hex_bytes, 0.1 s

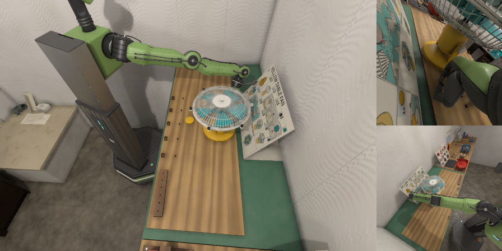R 195 863 772, 2 100 -7, -67 -4 -74, 2, tips 18 34 106, 19 57 108, 7 45 64, -10 42 58. Base. Camera 887, -5 79 61, 100 7 0

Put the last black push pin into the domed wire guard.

7DD7F67EB7E47FB80DFFF800800800800800800800800800800800800800800800
